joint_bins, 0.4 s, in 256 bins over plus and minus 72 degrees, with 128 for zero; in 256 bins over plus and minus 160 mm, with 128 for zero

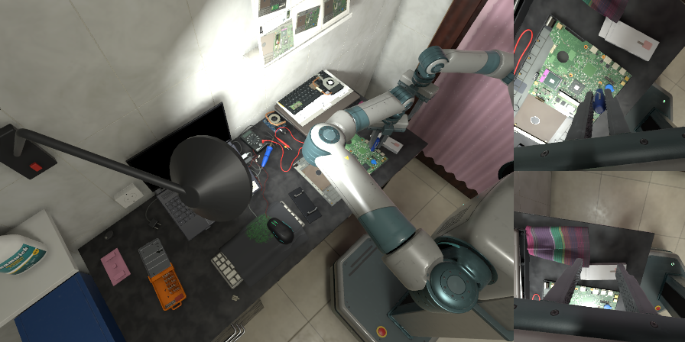R joints 70 62 -64 122 87 -102 -33, 497 -349 147, 0 0 -100, -100 1 0, 61. L joints 95 -4 -99 96 94 -80 52, 475 -160 119, 0 0 -100, -74 -68 0, 20. Torso joints 637. Base. Camera 252 577 1131, 39 -27 -88, -65 -76 -5

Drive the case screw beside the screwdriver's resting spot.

127 128 128 128 127 129 128 121 128 128 126 129 128 130 215 0 132 128 128 128
